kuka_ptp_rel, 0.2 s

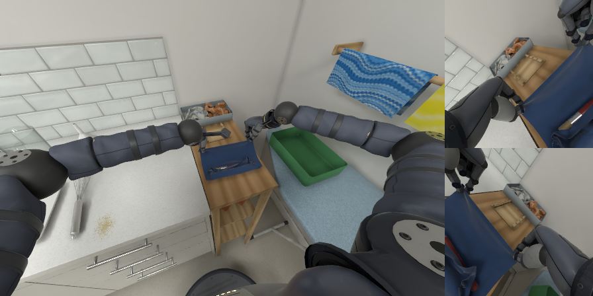R joints 69 70 -76 106 65 -48 25, 567 -318 976, 7 2 -100, 96 29 7, 0, tips 15 41 125, 17 53 126, 6 45 63, -10 43 56, -22 42 51. L joints 86 7 -97 87 47 -67 74, 577 -107 975, 6 -2 -100, -95 30 -6, 0, tips 16 -40 124, 17 -53 126, 7 -45 63, -10 -43 56, -22 -42 51. Torso joints 729. Base. Head -20 46. Camera 126 -28 1442, 66 -24 -72, -34 -94 0

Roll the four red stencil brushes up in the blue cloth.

R: PTP_REL {A1 -0.32, A2 2.24, A3 0.35, A4 3.00, A5 -1.03, A6 1.00, A7 1.60}
L: PTP_REL {A1 0.95, A2 0.62, A3 -0.45, A4 3.35, A5 -1.36, A6 -1.33, A7 2.75}
SET_torso({t1 1.7})
